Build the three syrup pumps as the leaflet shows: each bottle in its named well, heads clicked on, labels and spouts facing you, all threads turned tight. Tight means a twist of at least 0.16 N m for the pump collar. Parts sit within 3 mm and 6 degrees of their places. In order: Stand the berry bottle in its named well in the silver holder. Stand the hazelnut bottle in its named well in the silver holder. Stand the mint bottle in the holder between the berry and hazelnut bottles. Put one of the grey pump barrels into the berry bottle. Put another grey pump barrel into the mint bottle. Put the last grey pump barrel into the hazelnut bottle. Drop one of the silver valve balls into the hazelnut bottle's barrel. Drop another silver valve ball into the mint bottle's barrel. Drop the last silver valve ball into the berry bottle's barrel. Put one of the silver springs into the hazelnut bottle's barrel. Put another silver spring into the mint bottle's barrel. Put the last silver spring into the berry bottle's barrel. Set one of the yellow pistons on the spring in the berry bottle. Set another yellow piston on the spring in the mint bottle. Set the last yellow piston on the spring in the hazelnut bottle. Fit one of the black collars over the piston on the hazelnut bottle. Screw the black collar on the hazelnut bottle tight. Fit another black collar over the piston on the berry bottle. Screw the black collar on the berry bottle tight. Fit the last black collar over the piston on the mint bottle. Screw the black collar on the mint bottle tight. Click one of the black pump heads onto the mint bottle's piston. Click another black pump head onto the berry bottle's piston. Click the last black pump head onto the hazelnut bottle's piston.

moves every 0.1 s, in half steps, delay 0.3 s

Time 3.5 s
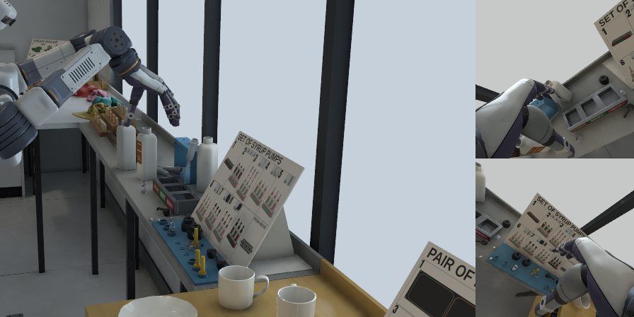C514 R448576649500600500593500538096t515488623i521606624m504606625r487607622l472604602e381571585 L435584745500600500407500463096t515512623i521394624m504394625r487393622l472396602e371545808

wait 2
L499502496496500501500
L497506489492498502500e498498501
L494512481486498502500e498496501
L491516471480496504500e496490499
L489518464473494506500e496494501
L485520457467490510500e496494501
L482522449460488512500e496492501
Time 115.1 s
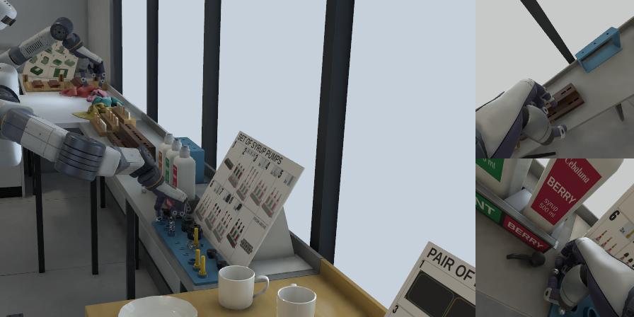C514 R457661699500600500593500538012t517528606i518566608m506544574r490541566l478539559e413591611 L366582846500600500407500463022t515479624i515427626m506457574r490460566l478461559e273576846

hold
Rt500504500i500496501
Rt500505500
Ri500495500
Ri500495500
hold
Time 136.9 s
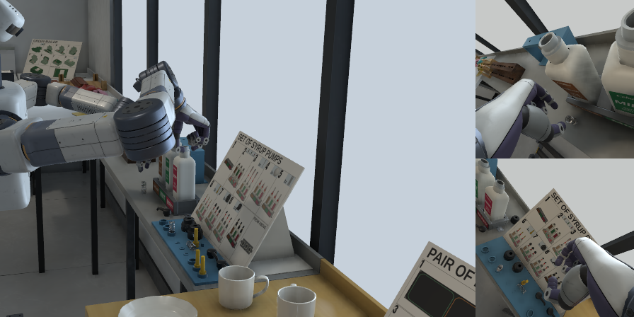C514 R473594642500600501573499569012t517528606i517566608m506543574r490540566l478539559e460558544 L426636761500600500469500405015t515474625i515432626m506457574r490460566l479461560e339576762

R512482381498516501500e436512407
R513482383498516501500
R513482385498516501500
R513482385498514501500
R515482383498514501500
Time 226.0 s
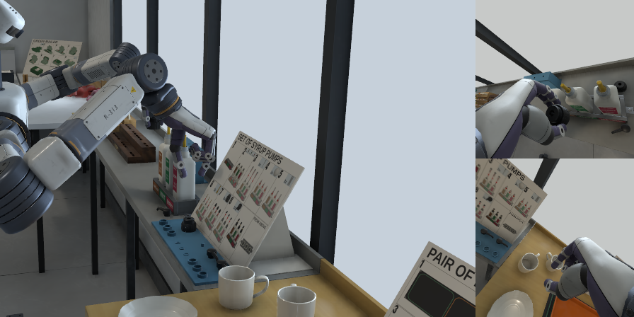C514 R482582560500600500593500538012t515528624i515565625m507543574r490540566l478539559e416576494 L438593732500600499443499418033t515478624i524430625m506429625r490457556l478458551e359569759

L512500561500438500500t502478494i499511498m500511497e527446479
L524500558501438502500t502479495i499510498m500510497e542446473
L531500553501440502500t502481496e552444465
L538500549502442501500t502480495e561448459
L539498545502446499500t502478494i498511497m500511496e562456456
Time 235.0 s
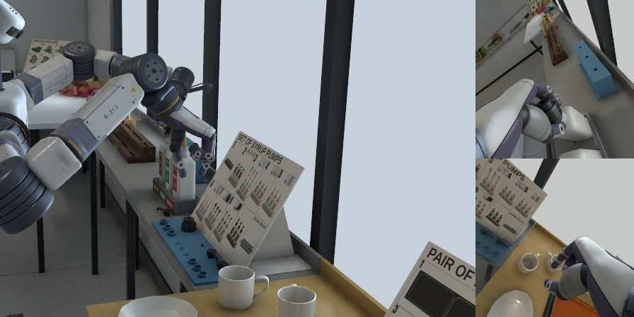C514 R482582560500600500593500538012t515528624i515565625m507543574r490540566l478539559e416576494 L449609764501600507550505413028t515475624i524432625m506431626r490460566l478461560e379551746

Lt500512500i500488501m500488500
Lt500513500i500487501
hold
hold
hold
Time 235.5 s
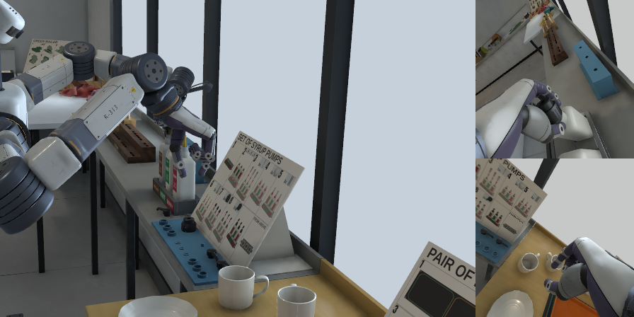C514 R482582560500600500593500538012t515528624i515565625m507543574r490540566l478539559e416576494 L449609764501600507550505413033t515477625i524429625m506428626r490460566l478461560e379551746

hold
hold
hold
L500494500497500509500
L501486502493500519500
L502480501490500528500
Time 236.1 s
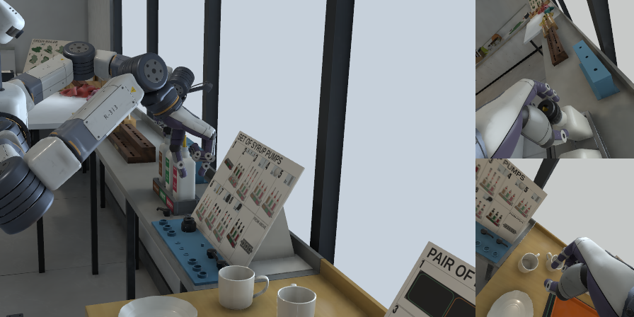C514 R482582560500600500593500538012t515528624i515565625m507543574r490540566l478539559e416576494 L449609764501600507550505413053t515488624i524419626m506419626r490460566l478461560e379551746

L502480501488500531500
L502482499490500528500
L500484500492500523500
L500490500496500514500
hold
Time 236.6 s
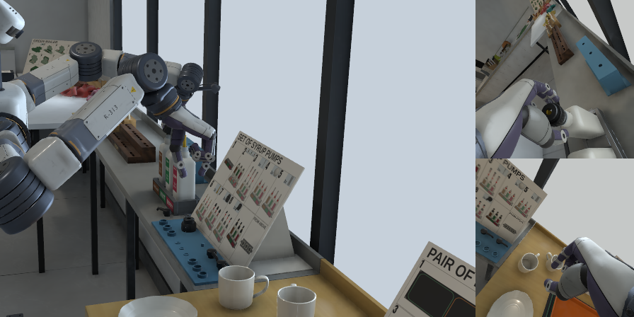C514 R482582560500600500593500538012t515528624i515565625m507543574r490540566l478539559e416576494 L448605764482598500548508413053t515488624i524419626m506419626r490460566l478461560e385550743

hold
hold
L500502500
L501504502502498499500t500493500i499506500m500507500
Lt500487500i499512500m500512500
Lt500498500i500502500m500502500
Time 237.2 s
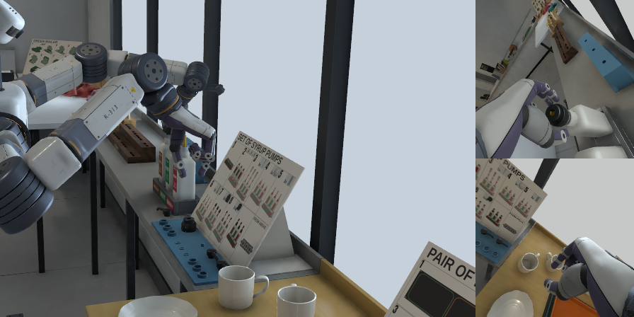C514 R482582560500600500593500538012t515528624i515565625m507543574r490540566l478539559e416576494 L448604764474597497548510413053t515488624i524419626m506419626r490460566l478461560e390551739

Lt501490498i500505498m500504498r500500499l501500499
Lt502479495i499510497m500510496r500500497l501500497
Lt503467490i498517496m499517495
Lm499517494r500500497l501500497
Lt502470490i499515497r500500497l501499497
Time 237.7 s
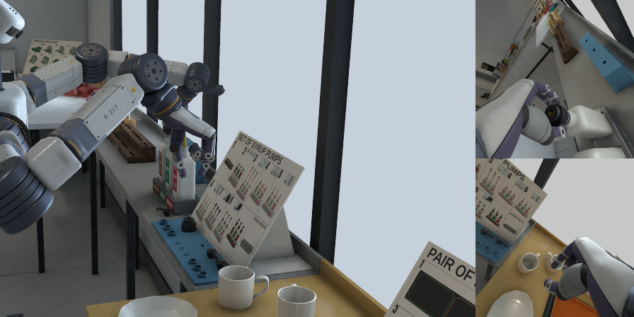C514 R482582560500600500593500538012t515528624i515565625m507543574r490540566l478539559e416576494 L448604764475597498548511413035t516477624i524428625m506427625r490460566l479461559e390551739

Lr500500497
Lt501471490i499514496m500516495r500500497l500500498
Lt501473491i498512496m500514495r500500497l500500498
Lt501476493i498511497m500513496l500500498
L500494500t501479494i499509498m500512497r499499498l500499498
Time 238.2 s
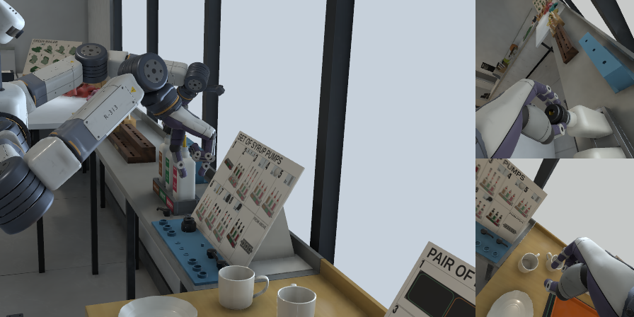C514 R482582560500600500593500538012t515528624i515565625m507543574r490540566l478539559e416576494 L448604764475597498548511413031t516476624i524430625m506428625r491460561l479460555e390551739

L502486499t501480494
L500478500500500494500i499509498r500499499l500499499
L498472499501500483500t500481495m500511496r500499499l500499499
L491466498503500474500e453472523
L487462498501502470500t501480494m500512496r500499499l500499499e443470526
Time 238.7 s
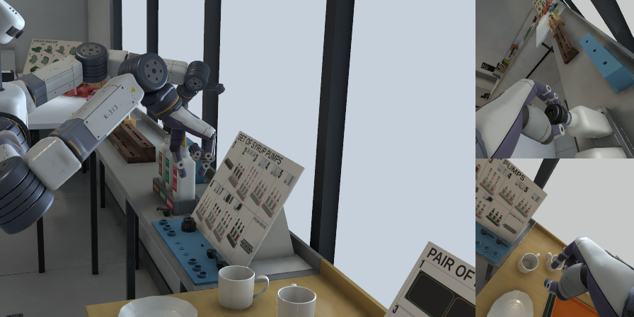C514 R482582560500600500593500538012t515528624i515565625m507543574r490540566l478539559e416576494 L448603764475597498548511413032t516476624i524430625m506428625r490459558l479460552e390551739

L487464498502502472500t501479494r500499499
L491472497502500479500t501478494r500498499
L495484497502500485500t501477493i499510498m500513496
hold
L500498500499500498500
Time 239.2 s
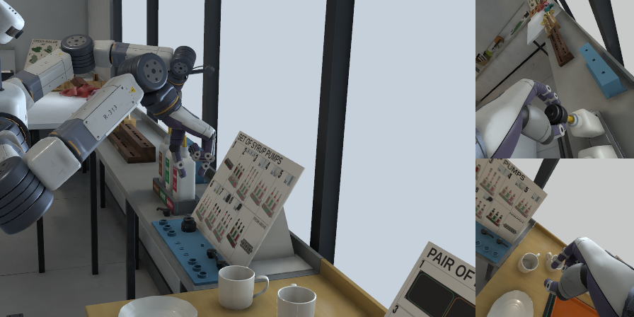C514 R482582560500600501593500538012t515528624i515565625m507543574r490540566l478539559e416576494 L447594764496600500549502413032t515476624i524430625m506428625r490458556l478458551e380545744

hold
hold
L501506502501500489500t501479494
L501510502502500480500
L499516502502500479500
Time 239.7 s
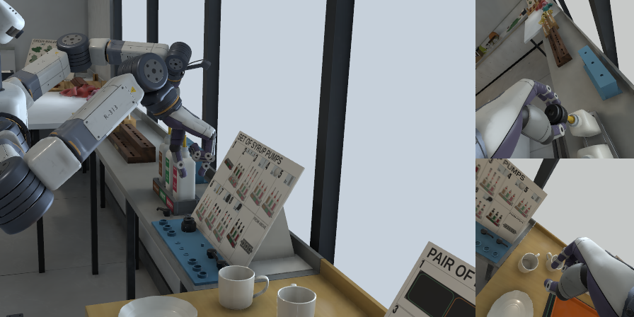C514 R482582560500600500593500538012t515528624i515565625m507543574r490540566l478539559e416576494 L447593764500600500549500413032t515476624i524430625m507428625r490457556l478458550e376544746

L498520501502500485500
L500534500i499509497m499512496
L500544500501500498500
L502540499
L500528500
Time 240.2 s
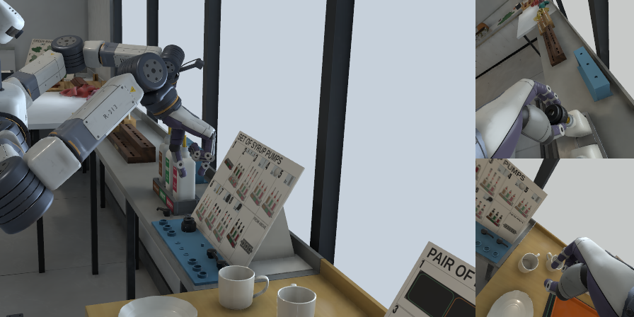C514 R482582560500600500593500538012t515528624i515565625m507543574r490540566l478539559e416576494 L447596764513599501549495413032t515476624i524430625m507428625r490457556l478458550e371546749

L498520501t502476493i498510498m500513496
L498516501i498511498e500500500
L500510500
hold
hold
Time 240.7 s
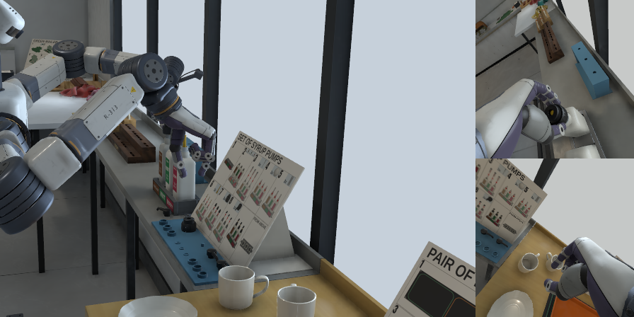C514 R482582560500600500593500538012t515528624i515565625m507543574r490540566l478539559e416576494 L447604764514599502549495413032t515476624i523430625m506428625r490457556l478458550e371550750

Lt501478494i499510498
hold
L500502500
L502506499t501479494m500512496
L502512499i499509497
